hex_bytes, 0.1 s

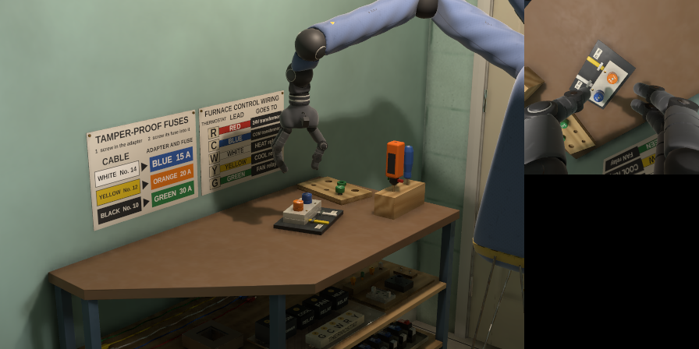R 101 619 2149, 0 100 0, -99 0 -13, 69, tips 0 -46 177, 15 45 178, -15 45 178. Camera 808, 0 29 96, 100 1 0

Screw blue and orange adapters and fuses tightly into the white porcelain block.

done
